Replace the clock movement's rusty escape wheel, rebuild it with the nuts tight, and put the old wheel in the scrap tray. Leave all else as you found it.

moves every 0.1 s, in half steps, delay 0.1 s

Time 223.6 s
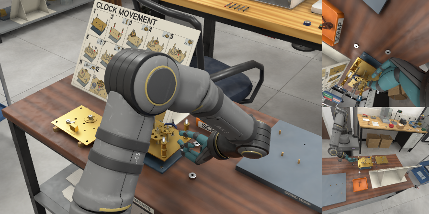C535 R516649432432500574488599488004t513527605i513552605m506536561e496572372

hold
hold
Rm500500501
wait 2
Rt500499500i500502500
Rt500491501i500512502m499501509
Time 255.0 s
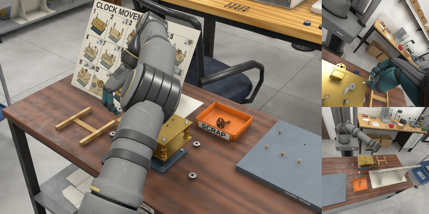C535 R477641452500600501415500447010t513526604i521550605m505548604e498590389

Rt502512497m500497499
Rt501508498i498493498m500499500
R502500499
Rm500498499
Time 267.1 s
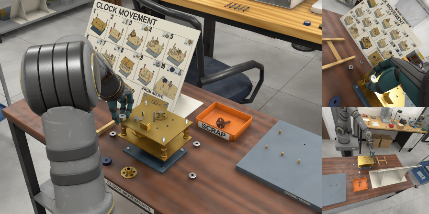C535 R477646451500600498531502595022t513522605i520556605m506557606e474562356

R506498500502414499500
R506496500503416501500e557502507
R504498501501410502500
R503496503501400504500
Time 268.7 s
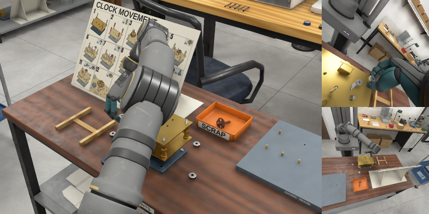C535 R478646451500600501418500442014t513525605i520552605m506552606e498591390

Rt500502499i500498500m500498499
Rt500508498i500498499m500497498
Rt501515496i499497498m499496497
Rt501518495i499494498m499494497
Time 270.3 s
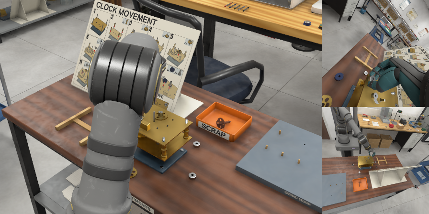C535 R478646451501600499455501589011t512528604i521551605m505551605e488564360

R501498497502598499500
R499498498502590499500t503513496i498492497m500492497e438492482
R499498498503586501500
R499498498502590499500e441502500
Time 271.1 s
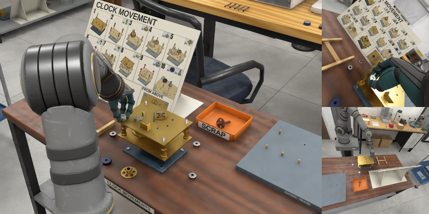C535 R478646451499600499556502583010t514529604i521552605m505551605e472562357

R503496501501636497500
R502496499501638496500
R502498499501636496500t501514495e443572590
R502498499499636498500
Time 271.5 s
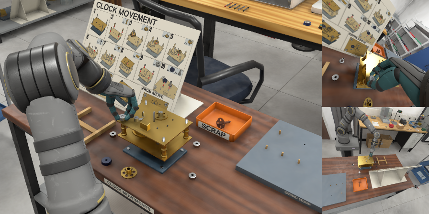C535 R478646451499600500598501518011t513527605i520551605m505550605e462569369

R502498499500636500500
R502498499500616500500
R501498497500574500500
Rt501508498i499496499m500497499
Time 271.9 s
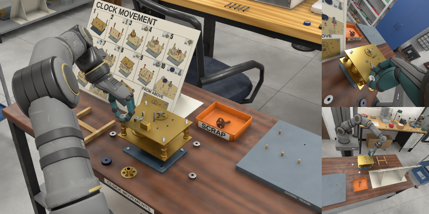C535 R478646451500600500585501447011t513527605i520551605m505550605e457583384

Rt500501500i500499500m500499500
R502498499500480500500t500499500i500501500m500501500
R502498499500438500500t500499500i500502500m500502500
R502498499500398500500t500499500i500502500m500503500
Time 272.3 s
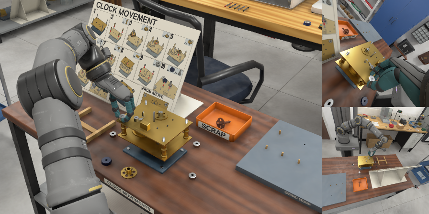C535 R478646451500600500583501445014t513525605i520552605m505551606e457586386

R501498497500372500500t500498500i500503500m500503500
R501498497500364500500t500496500i500503500m500504500
R501500497500362500500i500502500
R499500498500362500500
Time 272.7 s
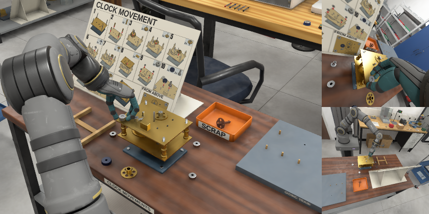C535 R478646451499600500599501513020t513522605i520555605m505555606e458573373

R499500498500362500500m500501500
R499500498500368500500t500501500
R501500497500382500500
R501498497501394502500i500501500
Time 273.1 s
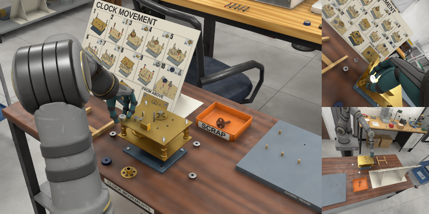C535 R478646451500600499560501580022t513521605i520556605m505556606e468564360

R504498499501404502500
R504498501503410501500e554496491
R505498503502414499500m501500500
R506498500502412499500
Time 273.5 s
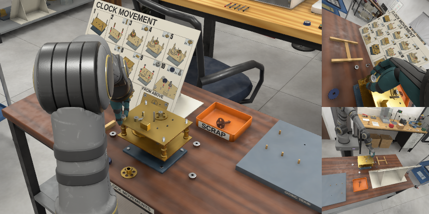C535 R478646451501600498502502600022t513522605i520557605m505556605e478562356

R503496501501404502500m501501500e561512520
R501496502501396504500
R501496504501384504500
R501496502501374504500
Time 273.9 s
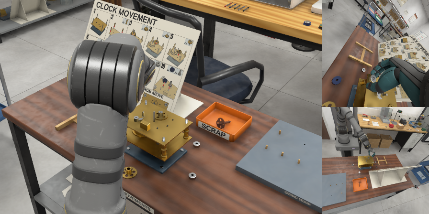C535 R478646451502600499454502589022t513522605i520557605m506557605e486563359

R503498501501366504500
R504500499499362503500m499500500
R504500499498362501500
R506500498498362501500
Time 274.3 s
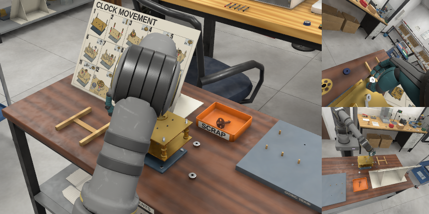C535 R478645451501600501405500531022t513522605i520557605m506557605e498571370

R504502499498364501500
R506502498497366499500t500504500i500498500m500498500
R504502499497400499500t500507500i500495500m500495500
Rm500495500
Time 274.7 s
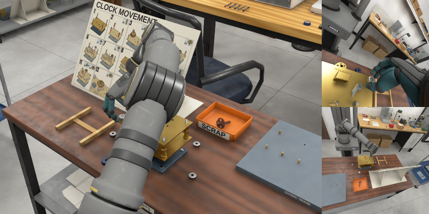C535 R478645451499600501411500454019t513524605i520556605m505556605e500587386

Rt500502499i500495500m500495500
R501502497499494498500i500495500m500495500
R501502497499498498500i500494500m500500499
Rt500503499i499499499m500499499
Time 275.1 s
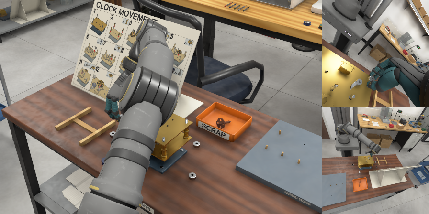C535 R478645451500600501419500441013t513525605i521550606m505551606e497592391

Rt500509498i499498499m500497499
Rt501512497i499496498m500494498
R502500499500516500500
R499500498500556500500
R501498497500598500500
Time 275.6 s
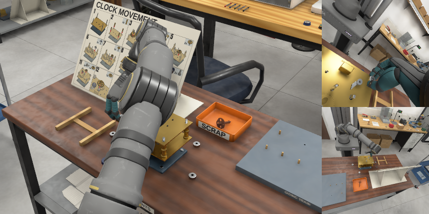C535 R478646451500600501418501442011t513527604i520550605m505551605e498592391

R501498497500626500500
R501498497500634500500
R501498497501638502500t501512496i498495498m500494497
R501498497501638502500t501514495m500493497
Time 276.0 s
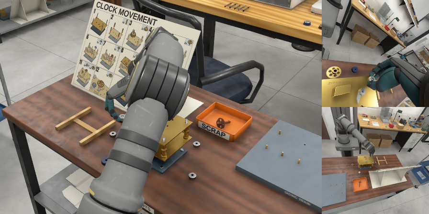C535 R478646451501600500400501502011t513527605i521549605m505551605e501579378

R501500497501638502500t502515495
R501498497500634500500
R503498497502626499500
R503500497501616497500t502513496m499492497
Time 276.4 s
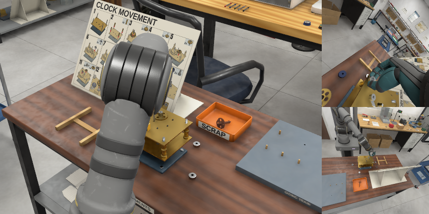C535 R478646451500600499432501573010t512527604i520549605m506552605e493566363

R503500497502604499500
R502498499502594499500e436488476
R502498499503586501500i499492497m500490496
R502498499502586499500e442498495
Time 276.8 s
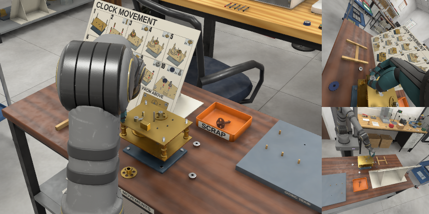C535 R478646451500600499489501599010t513529604i520551605m505553606e482562357

R502498499500592500500
R502498499501598497500
R502498499501610497500
R502496499501624496500e433528547
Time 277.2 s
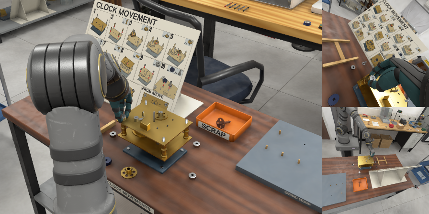C535 R478646451498600498540502591010t512529604i521550605m506553606e473562357

R504496501501632496500
R504496499501636496500
R504496499501636496500
R502496499499636498500
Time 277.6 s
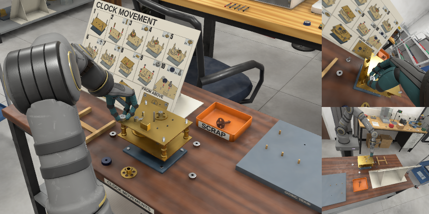C535 R478646451499600500592501540010t513528604i521550605m506551605e462568366

R501498497499636498500
R501498497500634500500
R501498497500600500500
R501498497500556500500t502512497i498495499m499494498
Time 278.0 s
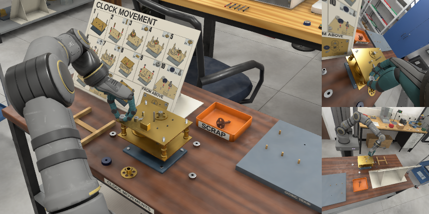C535 R478646451500600500592501462010t513527604i521549605m506550605e456581382

Rt501505499i499498500m500498499
R501498497500502500500t500499500i500501500m500501500
R502498499500464500500
R502498499500420500500t499499500i500502500m500502500
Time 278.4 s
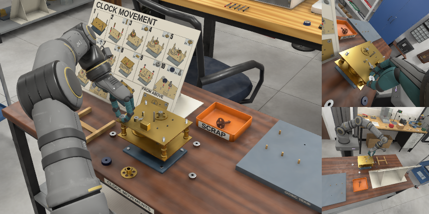C535 R478646451500600500580500440012t514526605i521550605m506551605e457587387

R502498499498384501500t500498500i500502500m500503500
R501498497498368501500t500497500i500504500m500504500
R499500498500362500500t500497499
R499500498500360500500m500503500
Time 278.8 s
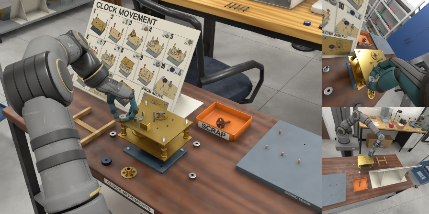C535 R478646451500600500600500490018t514523605i521553605m506554605e457576376

R497500499500360500500t499500500
R499500498500362500500i500501500m500501500
R499500498500372500500
R499498498501386502500
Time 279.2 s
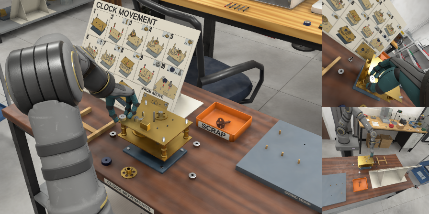C535 R478646451500600499569501573022t513522605i521555605m506557605e469563359

R501498497501396502500i499501500
R504498499501406502500e554492485
R504498501503412501500
R505498503503416501500e556502505
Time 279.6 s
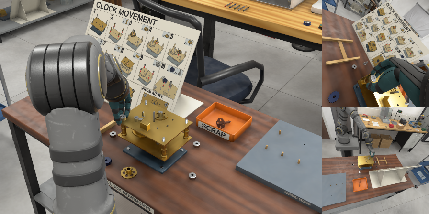C535 R478646451500600498521502598022t513522605i520556605m506557605e475562356

R503498501503410501500
R503498501501402502500
R501496502501390502500
R501496504501380504500
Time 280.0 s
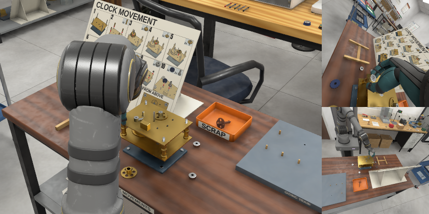C535 R478646450501600498470502595022t513522605i520556605m505556605e484563358

R501496504501370504500
R503498501501366504500
R504500501501362502500
R506500500498362501500
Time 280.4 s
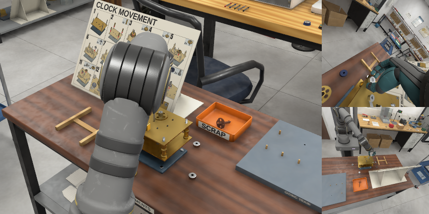C535 R477646451501600500414501551022t513522605i520556605m506557605e496569368

R506500500498364501500
R506502498497364499500
R504502499497378499500t500505500i500497500m500496500
R502502499497418499500t500506500i500496500m500495500
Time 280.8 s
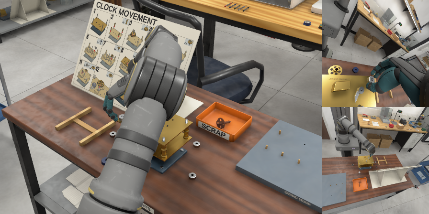C535 R478645451500600501404500473022t513522605i520556605m506557605e500584384

Rt500506500i500496500m500495500
R501500497499486498500t500501500i500496500m500495500
Ri500496500m500497500
Ri500495500m500500499
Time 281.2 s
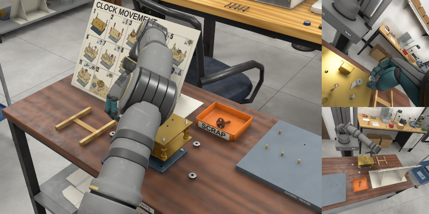C535 R478646451500600500419500441014t513525605i520552605m506552606e497593391

Rt500507499i500499500m500498499
Rt501512497i500498499m500496498
R502500499500502500500t501513496i499497498m499494498
R501500497500530500500t501513496i499496498
R501500497500570500500
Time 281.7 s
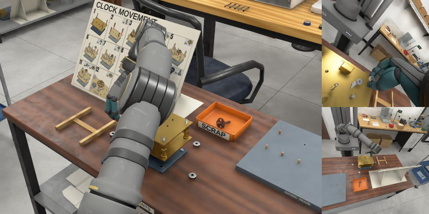C535 R478646451501600500420501441012t512527605i520551605m506551605e497593391

R501498497500604500500i499495499
R501498497501620502500t502513496m500494498
R501498497501626502500t502514496i499494499m500493498
R501498497503628501500t502516495i499494498m500493497
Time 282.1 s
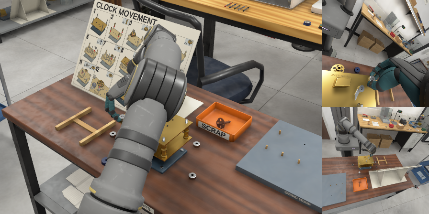C535 R478646451501600500401501485011t512527605i520551605m505550605e501582382

R501500497500628500500
R501500497500628500500
R501500497500626500500i499494498
R501500497502626499500
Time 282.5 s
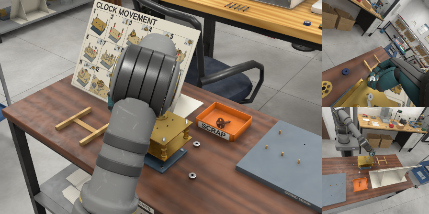C535 R478646451501600499418501557011t512527605i520550605m505550605e496569367

R501500497502616499500
R501498497502604499500
R501498497500592500500
R501498497500586500500e443492485
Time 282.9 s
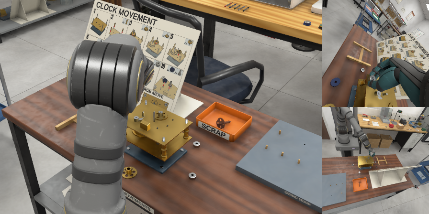C535 R478646451501600499473501596010t512529604i521551605m505552605e485563358

R502498499502584499500t503513496i498492497m500490496
R502498499502584499500
R502498499502594499500e449506512
R502498499501608497500
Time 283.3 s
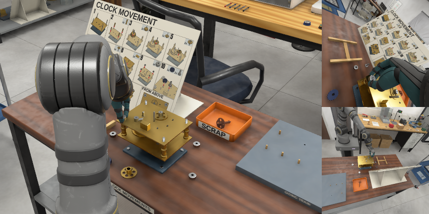C535 R478646451499600499528502596011t511529604i521551605m505552606e474562356

R502498499503592497500
R504498499503558495500t505513496m499490497
Ri498494498m499489496
Rt506513496m499488495
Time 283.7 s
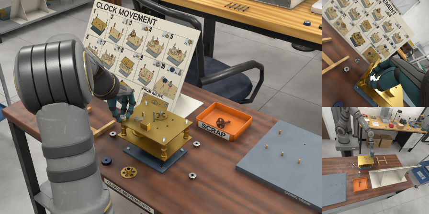C535 R477646451499600500567501574010t511529604i521550605m505553606e469563360

hold
hold
R504498499498540501500t506516494i498492497
R504498499498582501500t506521491i498489496m500486493
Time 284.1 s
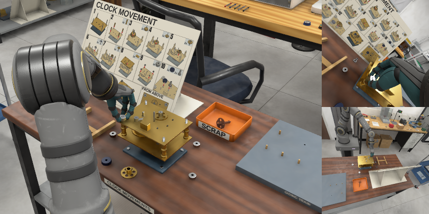C535 R478646451500600500569500572009t511529605i520550605m505551606e468564360

R504498499500614500500t506522491
R504498499499616498500i497488495
R503498497499584498500t507516494i497492497m499489495
Rt509518493i497492497m499488494
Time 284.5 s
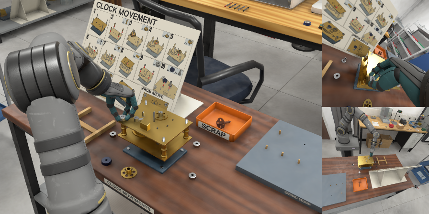C535 R478646452499600500598501520009t509529604i521549605m506551606e460571371

Rt510521492i497491497m499487494
R503498495500504500500t511523491i497490496m499486493
hold
Ri497489495
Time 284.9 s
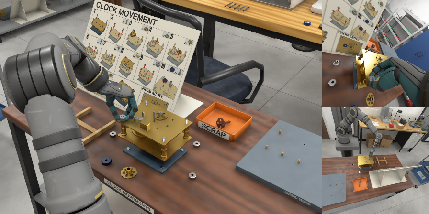C535 R478646452499600500600501508009t509529604i521549605m505551606e459572373

R503498497500522500500
R503496497500560500500
R503496497500594500500
R503498497500614500500t512523490
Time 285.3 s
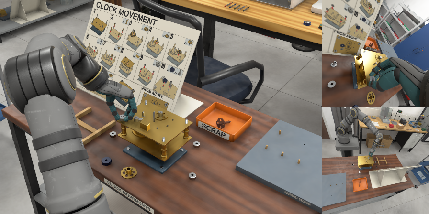C535 R478646452499600500599501488008t509529604i521549605m504550605e458577378

R502498499500598500500
R503498501500562500500i496486495m501494497
hold
Rt514522491i497484494m501499500
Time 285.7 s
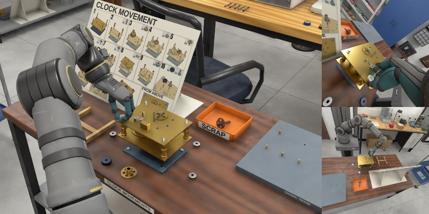C535 R477646451500600500582500443004t509531604i520551605m504542602e458585386

hold
Ri498483493m500502502
R503500501500500500500i496482492m500502501
hold
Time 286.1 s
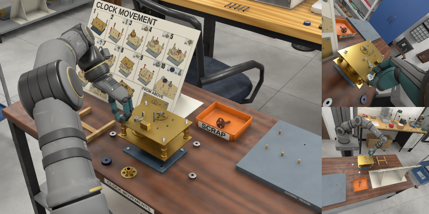C535 R477646450500600500580500440002t510532604i521552606m505542602e458586387

Rt513519491i496483493m500497498
hold
R502500499500500500500i499484493
hold
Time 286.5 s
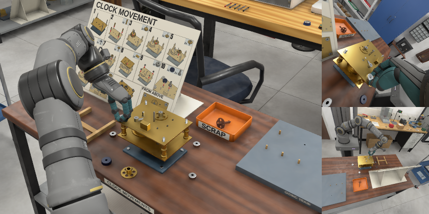C535 R477646450500600500580500440002t511532604i518552606m505540601e458586387

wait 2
Rt510518492i497483493
R506498504t508514495i497487495m500499500
R509498508501498502500t503505499i499495499m500500499
R511496509503488501500t500499500i501500500m500501500
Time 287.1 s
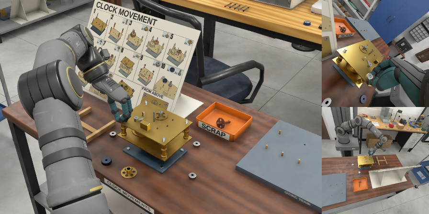C535 R477646450500600499579499439002t512532604i519553605m505540601e458586387

R511498509503450501500i501501500m500502500
R511498507503406501500t502499500i500502500m500503501
R508498506500374500500t503499500i500502500m500504501
R508498506500358500500t503494500i500505500m501512503
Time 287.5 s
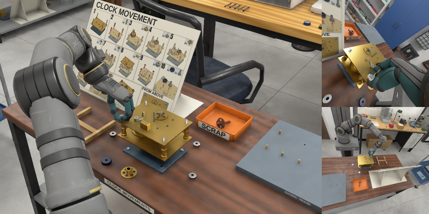C535 R477646450500600500591500458005t510529604i520555606m505539600e457581383

R506498504500354500500t503493500i500506500m501519506
R506496504500352500500t501494500i500504500m501524508
R508496506500354500500t500497500i500503499m502529509
R508496506500362500500t499504500i500496499m501517510
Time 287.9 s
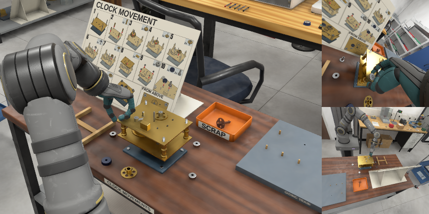C535 R477646450499600500593501538014t513523604i520560606m504538597e463568367

R511496507502400499500t500506500i500495500m501510509
Ri500501500m501509509
Rt500505500i500502500m501507508
Rt500504500m501507508
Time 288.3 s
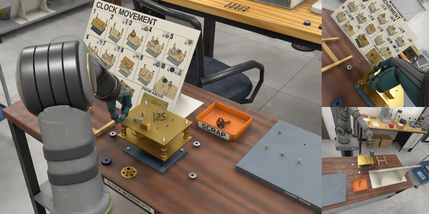C535 R477646450499600499554501584007t513527604i520558605m504534598e471563358

R508498504500496500500t500505500m501508507
Rt499506500
Rt499506500
Rt500509497i500496500m501505504
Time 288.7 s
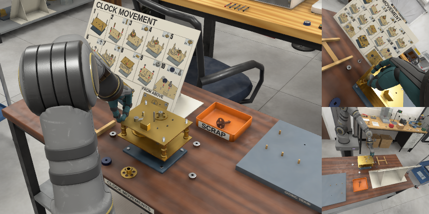C535 R478646451499600499552501585006t514529605i520561605m504533600e471562358

Rt501517493i499492499m500501502
Rt502523489i499489498m500498499
hold
Rt502523489i499491497m500496498
